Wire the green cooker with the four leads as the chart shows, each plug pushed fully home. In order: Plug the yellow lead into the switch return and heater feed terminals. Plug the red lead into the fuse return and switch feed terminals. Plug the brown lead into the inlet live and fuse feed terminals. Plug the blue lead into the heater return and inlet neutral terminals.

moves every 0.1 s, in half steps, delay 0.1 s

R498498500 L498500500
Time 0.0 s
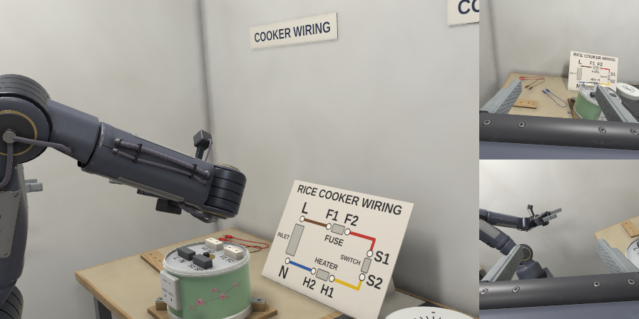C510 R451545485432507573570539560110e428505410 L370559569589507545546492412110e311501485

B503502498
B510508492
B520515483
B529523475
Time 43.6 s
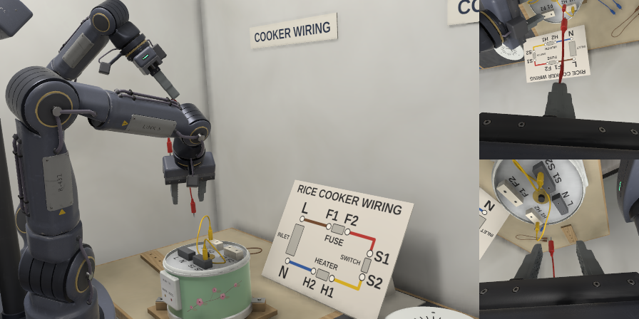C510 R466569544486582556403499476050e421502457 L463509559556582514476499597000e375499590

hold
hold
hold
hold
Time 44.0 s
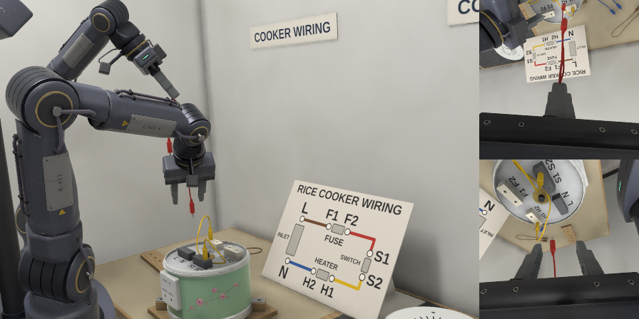C510 R466569544486582556403499476050e421502457 L463509559556582514476499597000e375499590

hold
hold
hold
hold
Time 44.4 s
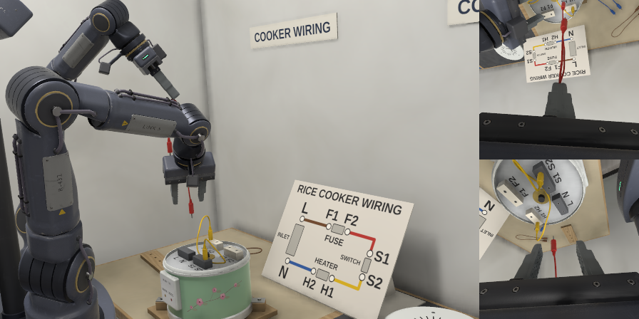C510 R466569544486582556403499476050e421502457 L463509559556582514476499597000e375499590

hold
hold
hold
hold
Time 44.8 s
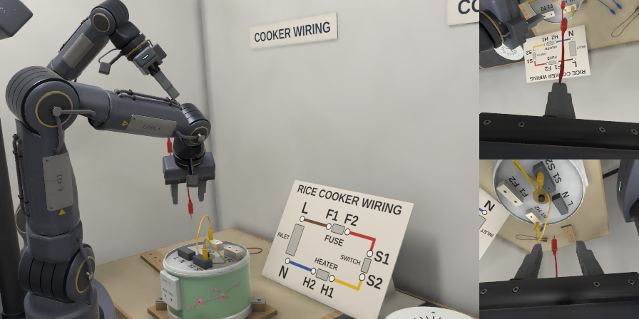C510 R466569544486582556403499476050e421502457 L463509559556582514476499597000e375499590

hold
hold
hold
hold
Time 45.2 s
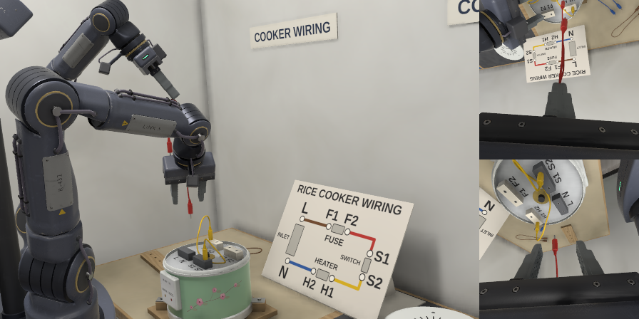C510 R466569544486582556403499476050e421502457 L463509559556582514476499597000e375499590

hold
hold
hold
hold
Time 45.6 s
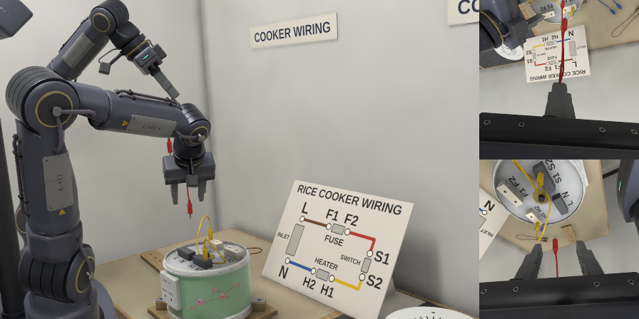C510 R466569544486582556403499476050e421502457 L463509559556582514476499597000e375499590

hold
hold
hold
hold
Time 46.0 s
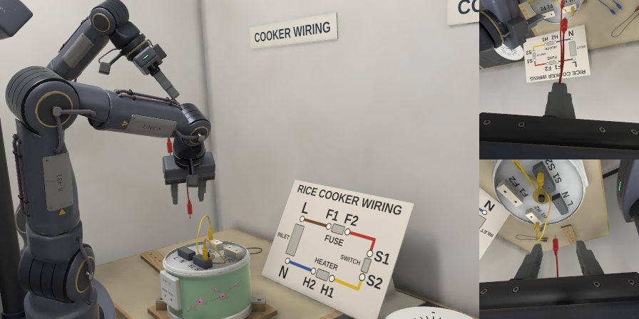C510 R466569544486582556403499476050e421502457 L463509559556582514476499597000e375499590

hold
hold
hold
hold
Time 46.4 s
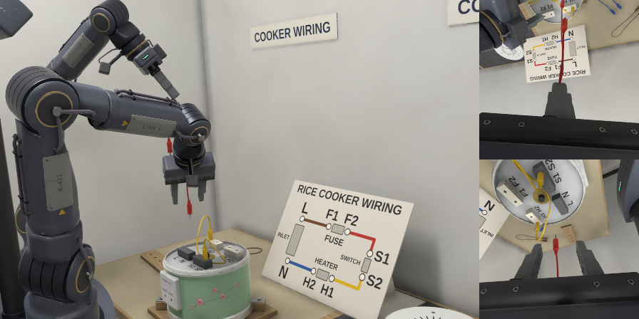C510 R466569544486582556403499476050e421502457 L463509559556582514476499597000e375499590

hold
hold
hold
hold
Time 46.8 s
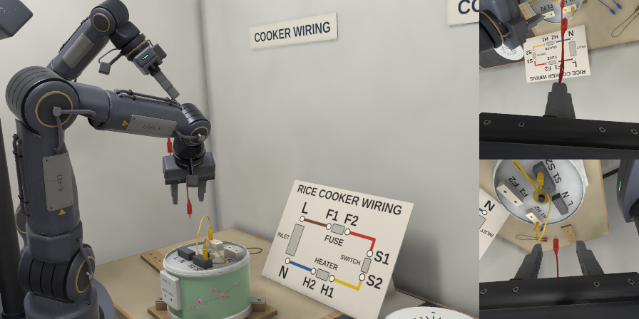C510 R466569544486582556403499476050e421502457 L463509559556582514476499597000e375499590

hold
hold
hold
R498526534500498500487
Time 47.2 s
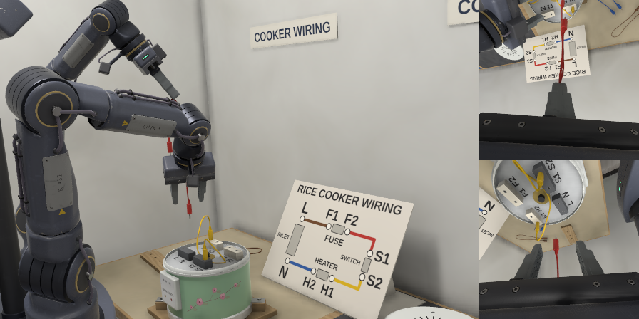C510 R466569544486582556403499476050e421502457 L463509559556582514476499597000e375499590

R498550569502498500482
R495552579
R492534567
R490518539
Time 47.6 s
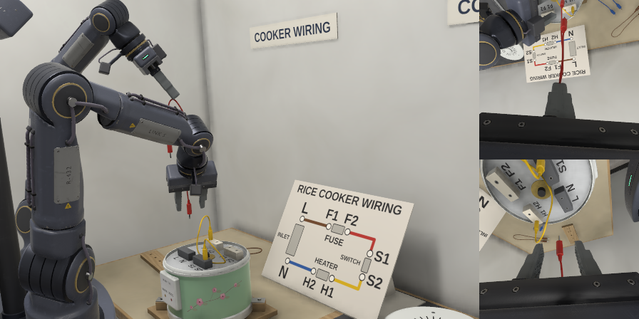C510 R466577555485581556403499475039e424500469 L463509559556582514476499597000e375499590

R494506515
R496498500502500500500
R498498498502500500468
hold
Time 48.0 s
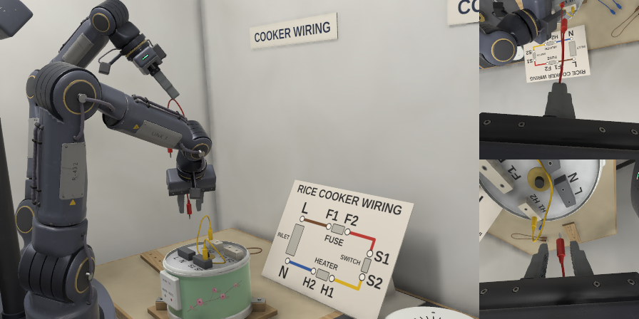C510 R464579560485581556403500475032e425499474 L463509559556582514476499597000e375499590

hold
hold
hold
hold
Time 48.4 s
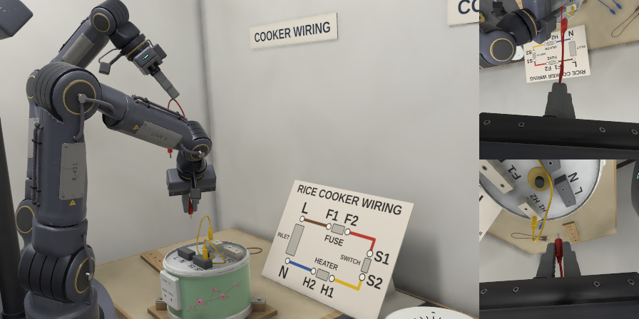C510 R465579560485581557403500475011e425499473 L463509559556582514476499597000e375499590

hold
R499486494502500500500 L492502499
R500472486 L488508497
R503454475504500502500 L481514494
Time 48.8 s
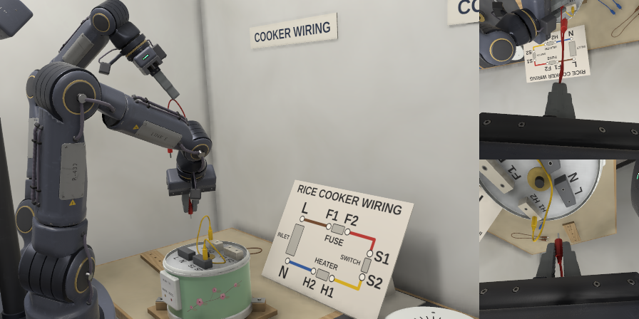C510 R465578560485581557403500475011e425499473 L462509559556582514476499597000e374499590

R502440468506500501500 L477520493
R504422461506500501500 L471526493
R503410459506500501500 L469532493498500500500
R504402461504500502500 L469536493
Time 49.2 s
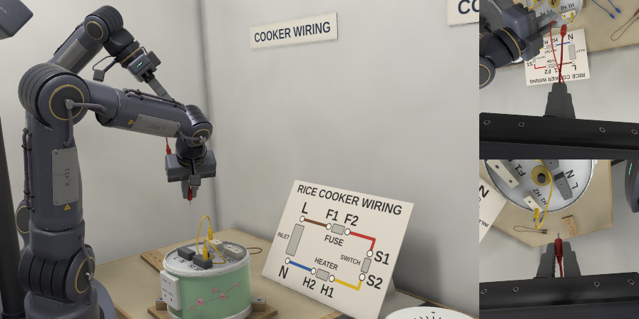C510 R466566554485578560403500476011e422501463 L458514558556582515476499597000e370500593

R504398465504500502500 L471538493
R501398472506500503500 L473538493
R498394478506500503500 L477542495
R497394488506500501500 L481544496
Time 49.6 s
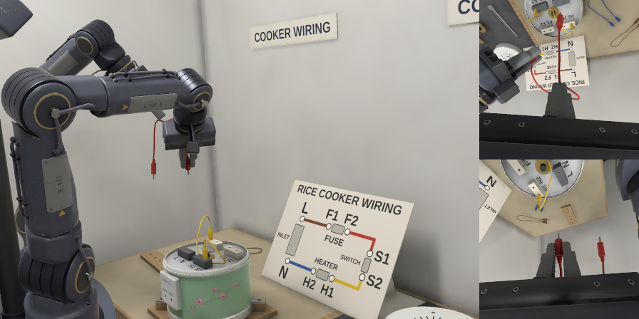C510 R467546546484576563403500476011e420502455 L453522556556582514476500597000e364500596

R494392499506498501500 L486546498
R491394511506498501500 L492546499
R488394519506500501500 L496544500
R487398528506500501500 L500538502
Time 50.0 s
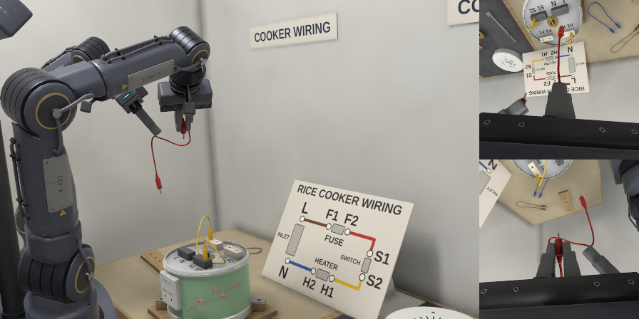C510 R466524545483573566403500475011e420502456 L450531556556582514476500597000e360501598

R486402534506500503500e508488553 L502532502
R484412536506500503500e507490558 L504526502
R486430534506500501500 L502516502500500500540
R489448527506500501500 L500508500500500500540
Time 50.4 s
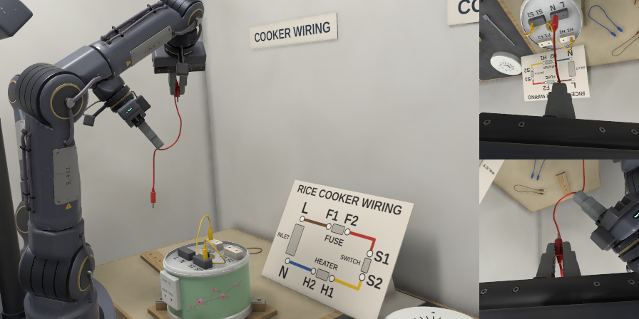C510 R464504552482570569403499476011e422500466 L451538556556582514476500597000e359501598

R492462519506500501500 L498502498500500500540
R493480509 L488504497500500500540
R496492502 L477510495500500500534
L469526491
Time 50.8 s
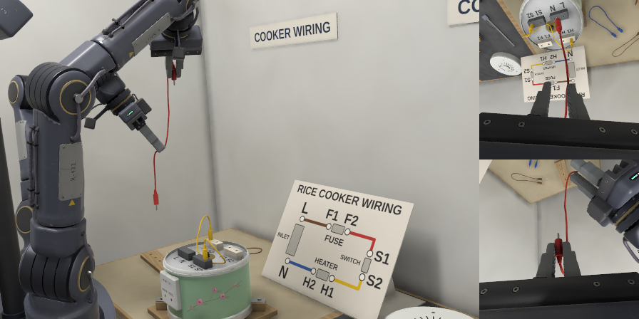C510 R462496556481568571403499476011e423499472 L451540556556582514475500597030e359502598

L471542491
L479564494
L490578497
L500588500
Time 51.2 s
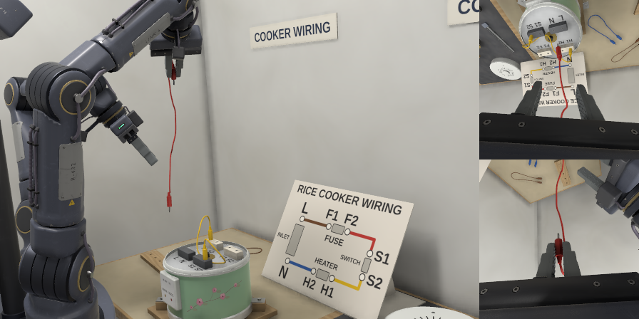C510 R462495556481567571403499476011e423499472 L446548555556582514476500597050e356502600

L508584501
L512568503
L510550503
L504526502
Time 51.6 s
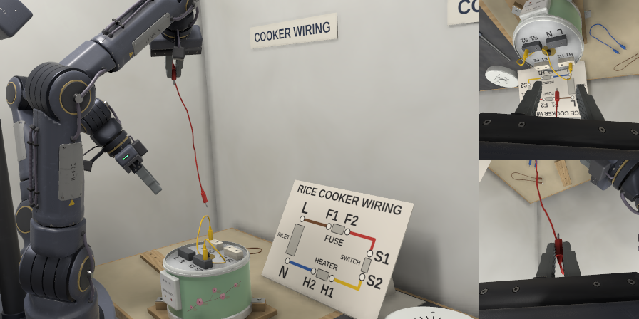C510 R462495556481567571403499476011e423499472 L447565555556582514475500597050e358502599

R496498500
hold
hold
hold
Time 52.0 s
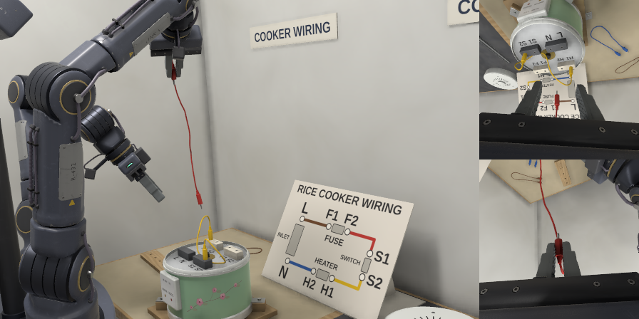C510 R462495556481567571403499476011e423499472 L448569555556582514476500597050e359502598

hold
hold
hold
hold
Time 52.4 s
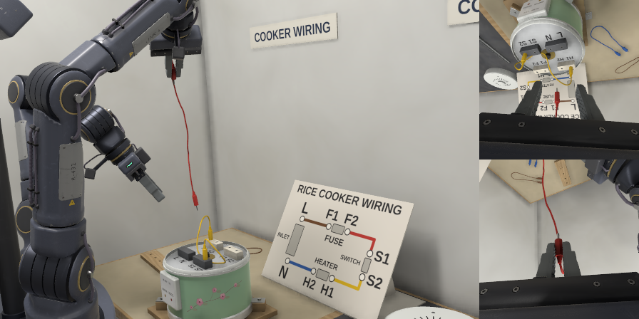C510 R462495556481567571403499476011e423499472 L448569555556582514476500597050e359502598

hold
hold
hold
hold
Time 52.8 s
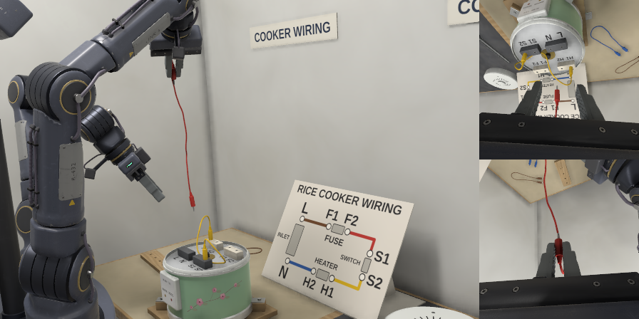C510 R462495556481567571403499476011e423499472 L448569555556582514476500597050e359502598

hold
hold
hold
hold
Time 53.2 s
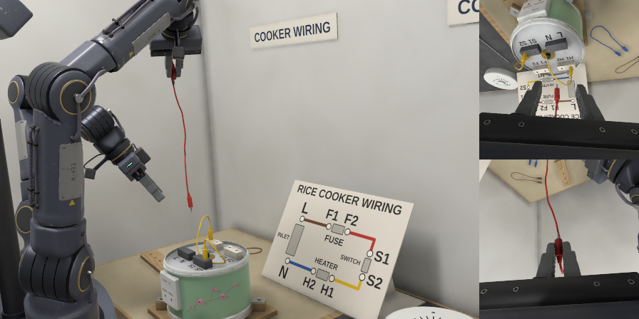C510 R462495556481567571403499476011e423499472 L448569555556582514476500597050e359502598

hold
hold
hold
hold
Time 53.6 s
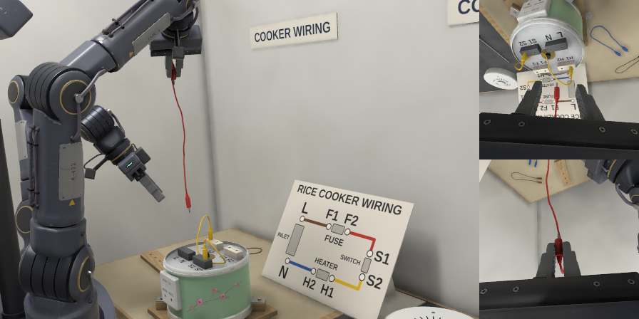C510 R462495556481567571403499476011e423499472 L448569555556582514476500597050e359502598

hold
hold
hold
hold
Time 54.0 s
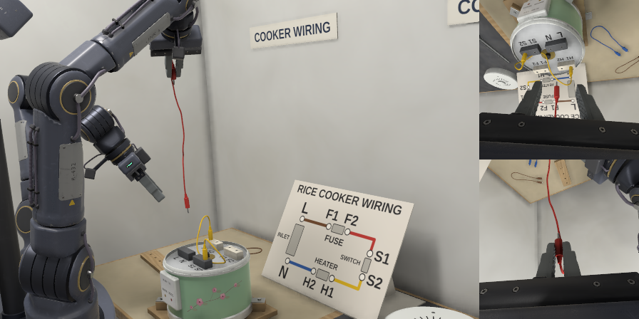C510 R462495556481567571403499476011e423499472 L448569555556582514476500597050e359502598

hold
hold
hold
hold
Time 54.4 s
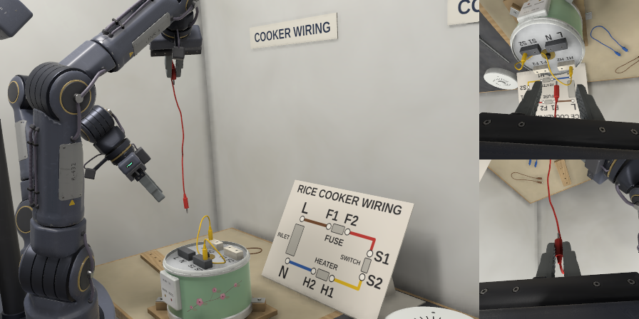C510 R462495556481567571403499476011e423499472 L448569555556582514476500597050e359502598

hold
hold
hold
hold
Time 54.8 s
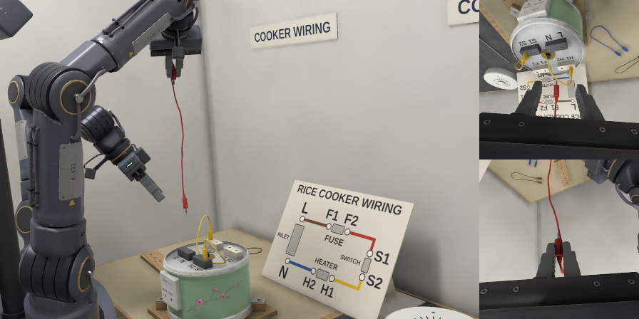C510 R462495556481567571403499476011e423499472 L448569555556582514476500597050e359502598

hold
L533514504498500500486
L566530511498500498482
L576532513498500498500
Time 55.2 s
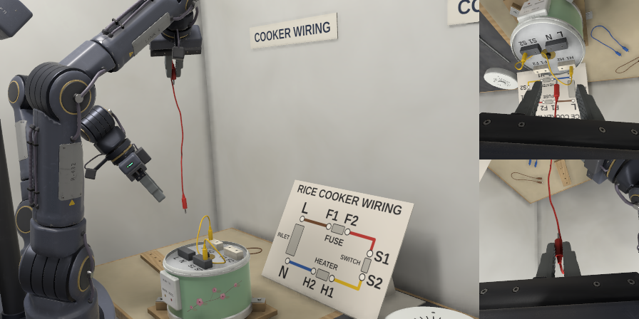C510 R462495556481567571403499476011e423499472 L450570556556582513476501597050e361501598

L562522511498502498500
L535510508498502498500
hold
hold
